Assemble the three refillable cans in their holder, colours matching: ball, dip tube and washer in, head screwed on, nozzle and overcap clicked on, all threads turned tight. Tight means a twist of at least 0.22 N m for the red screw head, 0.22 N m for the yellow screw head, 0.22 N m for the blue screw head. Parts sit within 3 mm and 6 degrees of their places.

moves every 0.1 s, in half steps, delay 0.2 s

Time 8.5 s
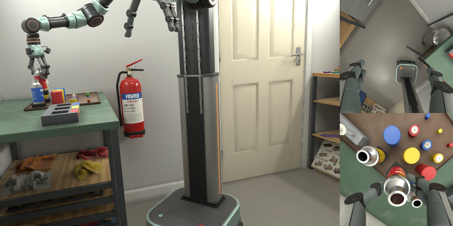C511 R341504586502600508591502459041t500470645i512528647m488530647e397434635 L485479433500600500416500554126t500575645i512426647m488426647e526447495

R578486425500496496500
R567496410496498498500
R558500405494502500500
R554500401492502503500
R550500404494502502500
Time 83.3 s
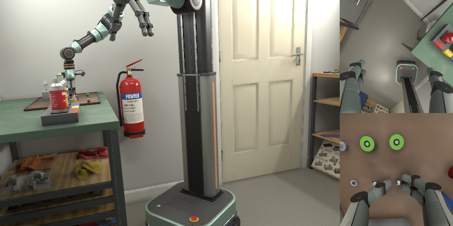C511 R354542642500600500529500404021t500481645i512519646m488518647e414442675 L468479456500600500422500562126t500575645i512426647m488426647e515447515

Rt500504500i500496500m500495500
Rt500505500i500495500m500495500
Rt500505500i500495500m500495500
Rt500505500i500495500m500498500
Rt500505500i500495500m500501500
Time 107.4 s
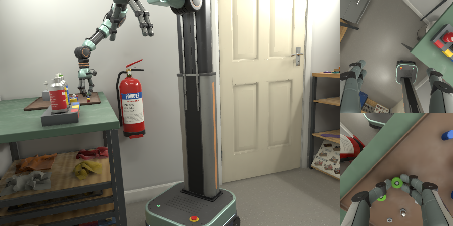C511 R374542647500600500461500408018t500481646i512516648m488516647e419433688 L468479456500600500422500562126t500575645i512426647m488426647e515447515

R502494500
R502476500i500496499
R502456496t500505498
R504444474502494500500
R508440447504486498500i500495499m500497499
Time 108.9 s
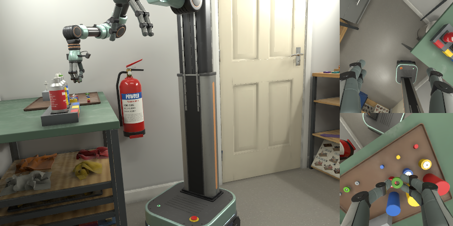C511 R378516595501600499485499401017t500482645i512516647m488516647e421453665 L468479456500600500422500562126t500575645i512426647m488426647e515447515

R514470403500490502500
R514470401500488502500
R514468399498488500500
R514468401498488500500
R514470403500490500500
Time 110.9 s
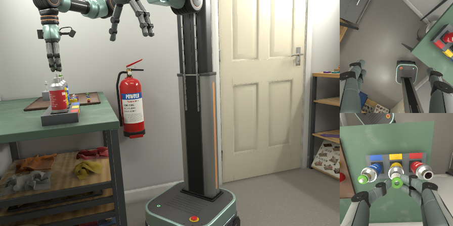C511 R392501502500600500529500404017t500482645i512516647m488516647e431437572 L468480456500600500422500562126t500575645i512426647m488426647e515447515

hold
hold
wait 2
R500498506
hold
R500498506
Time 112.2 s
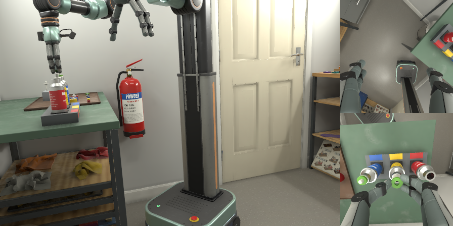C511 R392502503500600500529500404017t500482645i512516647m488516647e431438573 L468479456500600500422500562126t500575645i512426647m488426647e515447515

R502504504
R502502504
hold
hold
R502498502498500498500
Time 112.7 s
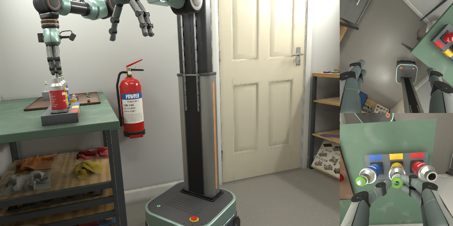C511 R392504503500600500529500404017t500482645i512516647m488516647e431437573 L468479456500600500422500562126t500575645i512426647m488426647e515447515

R502500502
R500502504
R500502504
R502502504
R502504502
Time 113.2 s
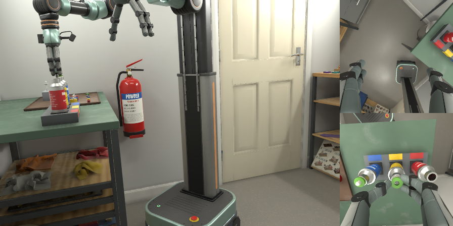C511 R392505503501600499529499404017t500482645i512516647m488516647e430437573 L468479456500600500422500562126t500575645i512426647m488426647e515447515

R502510504
R502512504
R502508504
hold
hold
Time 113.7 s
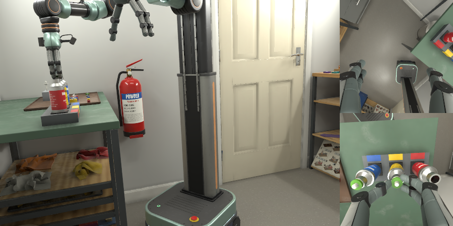C511 R392507503501600499529499404017t500482645i512516647m488516647e430437573 L468479456500600500422500562126t500575645i512426647m488426647e515447515

hold
Rt500503499i500497499m500498499
R500496504t500501500i500499500m500499500
R500494504t500498500i500502500m500502500
R502490504t500497500i500503500m500503500
R502474504t500496500i500504500m500504500
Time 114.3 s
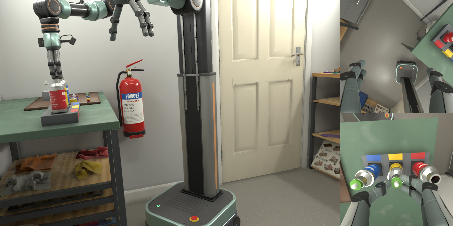C511 R392507503501600499529499404020t500480646i512517647m488517647e430437573 L468480456500600500422500562126t500575645i512426647m488426647e515447515

R502456504t500495500i500507500m500506500
R502452504t500498500i500505499
R502458504t500499500
R502476504
hold
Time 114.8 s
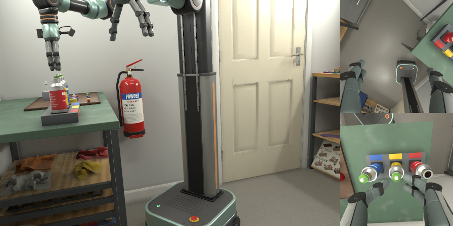C511 R392497503501600499529499404030t500476646i512523647m488523647e431438573 L468479456500600500422500562126t500575645i512426647m488426647e515447515

hold
hold
B504501505
Ri500499500 B513503517
B523505530
B526505534
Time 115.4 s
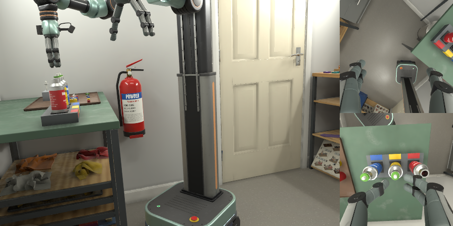C511 R394496499501600498531498405030t500476646i512523646m488523647e431438569 L471479454500600500420500560126t500575645i512426647m488426647e516447513

B519503524
hold
hold
hold
hold
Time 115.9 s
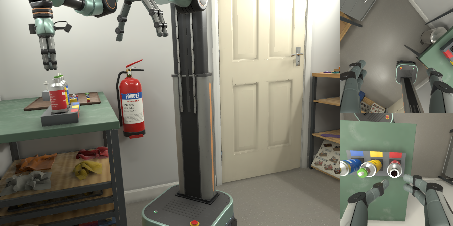C511 R397497482501600500538499407030t500476646i512523646m488523647e431439557 L478480442500600500416500555126t500575645i512426647m488426647e519448506

hold
hold
hold
hold
hold
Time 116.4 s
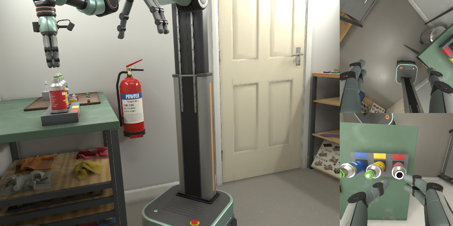C511 R398497483501600499538499407030t500476646i512523646m488523647e430437556 L477480443500600500416500555126t500575645i512426647m488426647e519447506

hold
R489496531t500502500m500499500
R472500552500502500500t500505499i500497499m500496499
R458504574t500501500i500499500m500499500
R449504588500504498500t500504499i500496499m500496499
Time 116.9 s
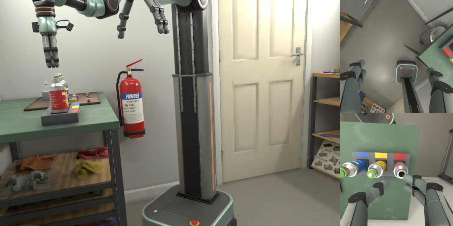C511 R395497489501600499537499407027t500478645i512522646m488522647e430442561 L478479444500600500416500555126t500575645i512426647m488426647e519448507

R446504601t500501500i500501500m500499500
R448504605500502500500t500504499i500498500m500497499 L500496504
R453504606t500499501i500500501m500500501
R455506606498502500500
R460510602498500500500
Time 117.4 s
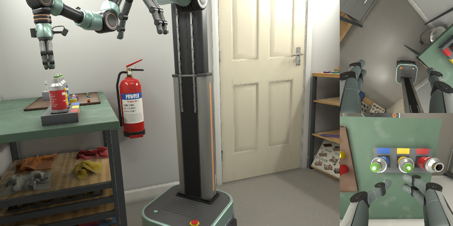C511 R381499515501600499535498406021t500481645i512520646m488519646e424456581 L478479443500600500416500555126t500575645i512426647m488426647e519447506

R466518603502498500500t500499500
R472524605502496500500
R478528604502494500500
R483530610502494502500
R487532607500494502500
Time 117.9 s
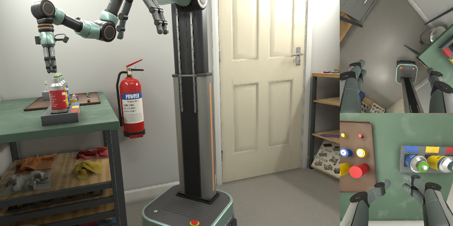C511 R372504543501600499537498407024t500479646i512520647m488520647e416461609 L477480443500600500416500555126t500575645i512426647m488426647e519447506

R489532605502492500500
R487532605502492500500
R487534607502492500500
R489532607502492500500
R489530605502492500500
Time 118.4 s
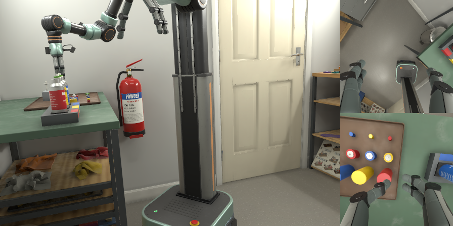C511 R368515575501600500545500411024t500479645i512520647m488520647e409455641 L477479443500600500416500555126t500575645i512426647m488426647e519447506

R489530607502494500500
R489530605502494500500
R489528607504492500500
R489524607502490498500
R485520608502492496500
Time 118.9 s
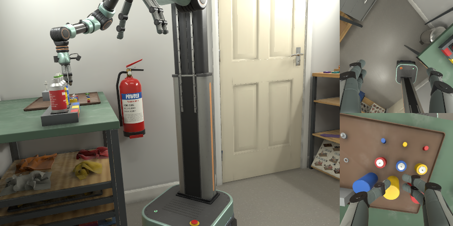C511 R365523604501600503551502414024t500479645i512520647m488520647e402434664 L477479444500600500416500555126t500575645i512426647m488426647e519447506

R477518610500492496500
R470514605500494496500
R465510605500494498500
R462508603500494498500
R465508607
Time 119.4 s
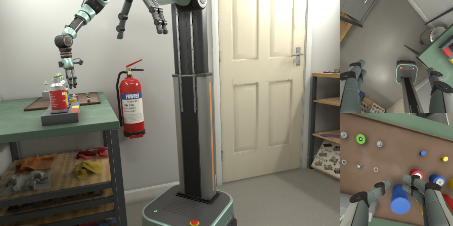C511 R358528630504600503556500417024t500479645i512520647m488520647e393412669 L477479443500600500416500555126t500575645i512426647m488426647e519447506

R472510601498496502500
R481516588497496506500
R491522567495496508500
R497524538497496506500
R501524512
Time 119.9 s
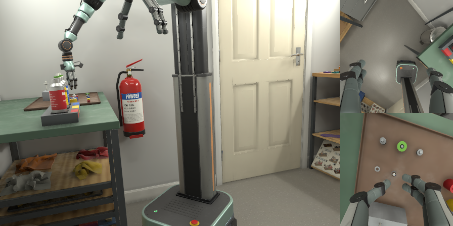C511 R350533656501600500560499420024t500479645i512520647m488520647e395410671 L477479444500600500416500555126t500575645i512426647m488426647e519447506

R504514498
R504504498
hold
hold
hold
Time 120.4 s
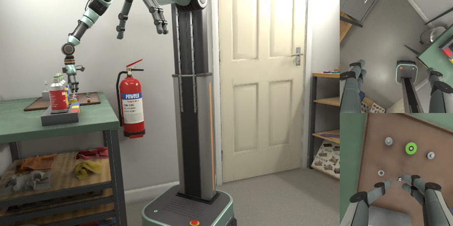C511 R350536656500600500560500420024t500479645i512520647m488520647e399417673 L477479443500600500416500555126t500575645i512426647m488426647e519447506

hold
R504496500
hold
R504496500
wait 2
R500504496
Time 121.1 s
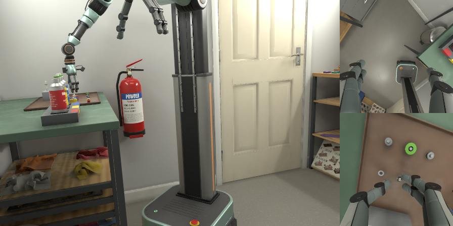C511 R351536656500600500560500420024t500479645i512520647m488520647e398416673 L477479443500600500416500555126t500575645i512426647m488426647e519447506

R499514492
R502526494
R502530498
R502520500
hold
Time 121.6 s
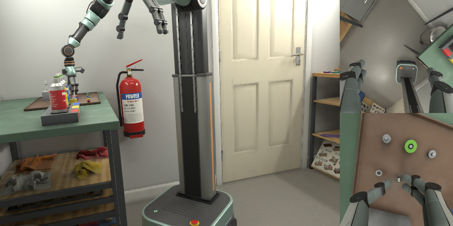C511 R350541655500600500560500420024t500479645i512520647m488520647e402425671 L477479443500600500416500555126t500575645i512426647m488426647e519447506

hold
hold
Rt500505500i500495500m500494500
hold
Rt500505500i500495500m500494500
Rt500505500i500495500m500494499
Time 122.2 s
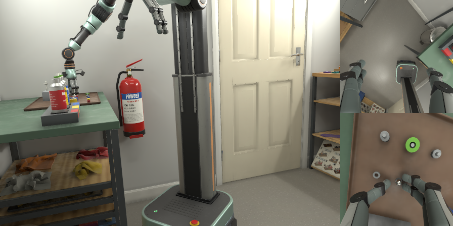C511 R350543655500600500560500420020t500481645i512518647m488518647e403426671 L477479443500600500416500555126t500575645i512426647m488426647e519447506

Rt500505500i500495500m500494499
Rt500505500i500494500m500499500
Rt500505500i500494500
Rt500501500i500497500m500501500
Rt500503498i500498498m500496498
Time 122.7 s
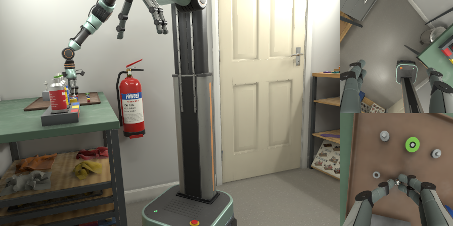C511 R350542655500600500560500420006t500488646i512511647m488511647e403426671 L477479443500600500416500555126t500575645i512426647m488426647e519447506

Ri500498498m500495498
R502488502t500504499i500497499m500495499
R502468502i500496499
R505452486500502500500
R513444459502502498500m500497499
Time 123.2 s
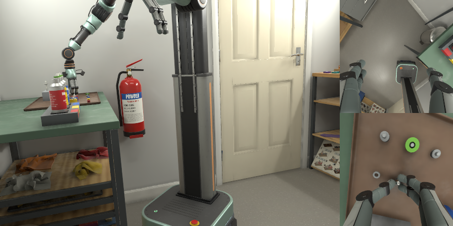C511 R350540655500600500560500420004t500489646i512511647m488510646e401422672 L477479443500600500416500555126t500575645i512426647m488426647e519447506

R524448432504502496500
R533462409502504496500
R536468397500504498500
R534470399500506498500
R532472401498508500500
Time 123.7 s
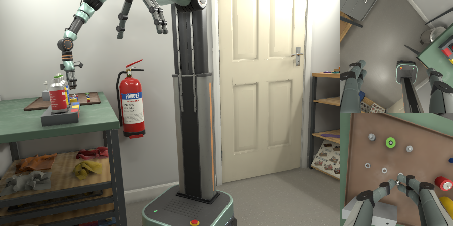C511 R356529635502600502558500419004t500489646i512510647m488510647e391408669 L477480443500600500416500555126t500575645i512426647m488426647e519447506

R530474399496508500500
R526472396496510500500
R521470394496512502500
R519470392496512502500
R519472392496514502500
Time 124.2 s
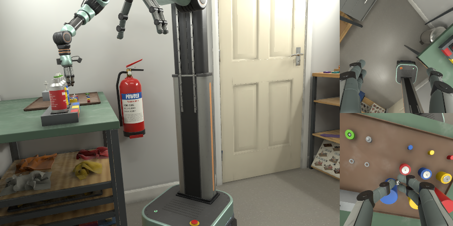C511 R362522610502600500552498414004t500489646i512510647m488510647e397423667 L477479444500600500416500555126t500575645i512426647m488426647e519447506

R519472394496514500500
R521470394498512500500
R520470398498512500500
R520470396498514500500
R519470394500512500500
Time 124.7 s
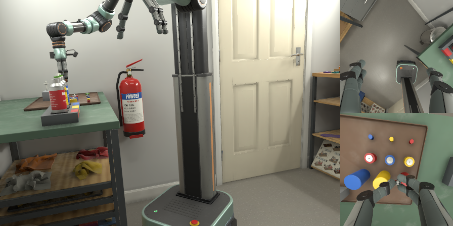C511 R366514578501600496540496408004t500489646i512510647m488510647e406448649 L477479443500600500416500555126t500575645i512426647m488426647e519447506

R521470392500512500500
R521468394500512500500
R522468398502510500500
R522470398502508500500
R524470396500508498500
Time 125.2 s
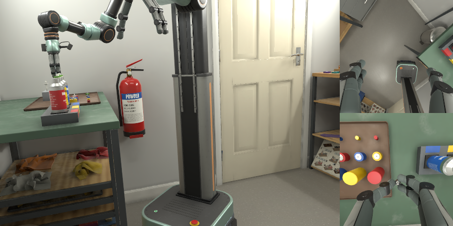C511 R371506549501600497529497404004t500489646i512510647m488510647e414461616 L477479443500600500416500555126t500575645i512426647m488426647e519447506

R528470399500506498500
R532472397502506500500
R538478401
R544482402
R550486402
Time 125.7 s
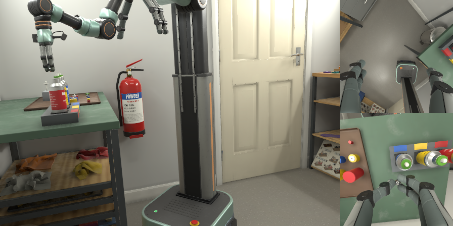C511 R378499520502600498523498403004t500489646i512510647m488510647e421457585 L477479443500600500416500555126t500575645i512426647m488426647e519447506

R552488403502498502500
R552490405502496502500
R554492405500494502500
R553504415498494502500
R545522436498494504500
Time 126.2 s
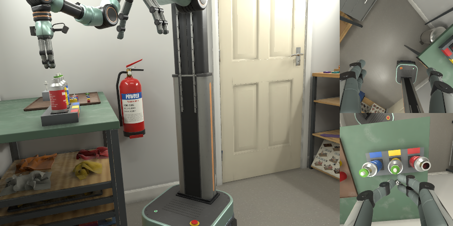C511 R390497495502600500525500403004t500489646i512510647m488510647e429444563 L478479443500600500416500555126t500575645i512426647m488426647e519447506

R531534459
R513534485
R502524500t500504497i500498499
hold
hold
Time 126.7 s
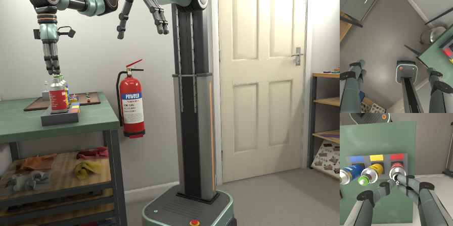C511 R399505482500600500529500404004t500489646i512510647m488510647e430436555 L478480443500600500416500555126t500575645i512426647m488426647e519447506

R500498506
hold
R500496504t500502500i500499500m500499500
Rt500500501i500499500m500499500
R500494504t500498500i500502500m500502500
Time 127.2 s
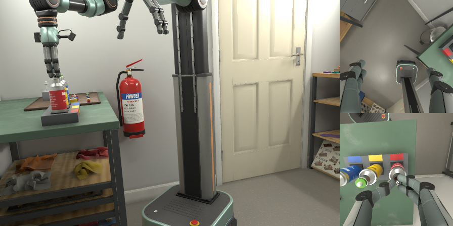C511 R398505482500600500528500404004t500489645i512511647m488510647e430436556 L478480443500600500416500555126t500575645i512426647m488426647e519447506

Rt500497500i500503500m500503500
R502488504t500496499i500504500m500504500
R502478504t500494500i500506500m500507500
R493468517
R479462538500498498500
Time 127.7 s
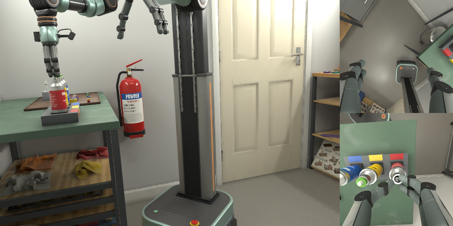C511 R398503482500600500528500404011t500485645i512514647m488513647e430437556 L478479443500600500416500555126t500575645i512426647m488426647e519447506

R463468563500498496500
R451482584
R444498597
R446504597
R448506595
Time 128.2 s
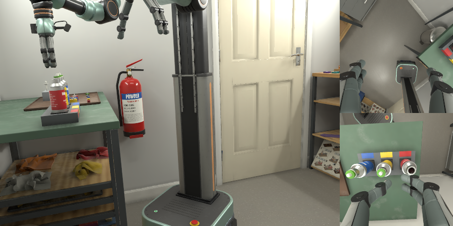C511 R388497500501600499529499404020t500481645i512518647m488518647e427449569 L478479443500600500416500555126t500575645i512426647m488426647e519447506

R446508597
R448508599500500500500
R448506599
R448506599500498502500
R448506597
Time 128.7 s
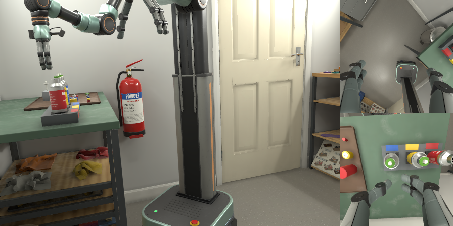C511 R375499523501600499530499405020t500481645i512518647m488518647e418458590 L478480443500600500416500555126t500575645i512426647m488426647e519447506

R448506599
R450504596
R450504598500498500500
R450504598
R450504598502498498500
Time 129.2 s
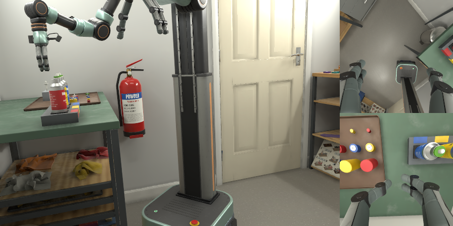C511 R359501552500600499531499405020t500481645i512518647m488518647e405456617 L477479443500600500416500555126t500575645i512426647m488426647e519447506

R452504598
R450504598
R452504596
R452502600
R452502600502498500500
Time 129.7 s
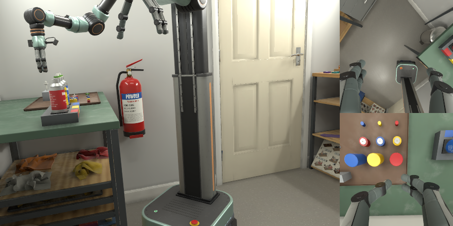C511 R346502576502600500532499405020t500481645i512518647m488518647e395442641 L477479443500600500416500555126t500575645i512426647m488426647e519447506

R454502598502498498500
R454502600
R454502600500502500500
R456500598500502498500
R456500600502502498500
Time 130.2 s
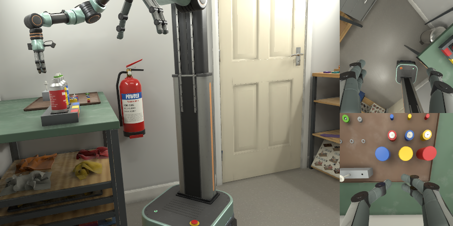C511 R333504603503600500533499406020t500481645i512518647m488518647e389424656 L477479443500600500416500555126t500575645i512426647m488426647e519447506

R456500604
R460504600500502500500
R462506603498504500500
R468516593496504500500
R476528574496502502500
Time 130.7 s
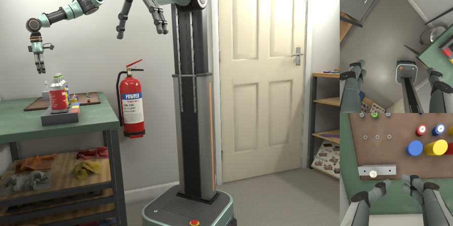C511 R320505630504600500531499405020t500481645i512518647m488518647e387417658 L477479443500600500416500555126t500575645i512426647m488426647e519447506

R490538549496502502500
R500532520
R504522504
hold
hold
